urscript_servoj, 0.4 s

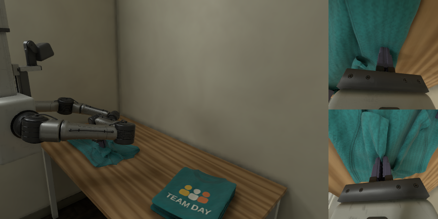R joints 81 42 -94 123 67 -84 -6, 444 -144 63, 20 0 -98, 98 -1 20, 4. L joints 82 -3 -100 54 87 -76 -46, 608 -75 17, 5 -1 -100, 96 -26 5, 0. Torso joints 209. Base. Camera -346 -1194 690, 77 57 -29, 60 -80 3
servoj([1.4060, 0.7290, -1.6426, 2.1527, 1.1675, -1.4621, -0.1027]) # right
rq_move(243) # right
servoj([1.4304, -0.0579, -1.7440, 0.9511, 1.5146, -1.3220, -0.8013]) # left
rq_move(255) # left
set_torso([0.209])
set_base([0.000, 0.000, 0.0000])

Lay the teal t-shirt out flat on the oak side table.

servoj([1.4078, 0.7249, -1.6405, 2.1620, 1.1690, -1.4689, -0.0909]) # right
rq_move(238) # right
servoj([1.4231, -0.0752, -1.7382, 0.8937, 1.5172, -1.3220, -0.8422]) # left
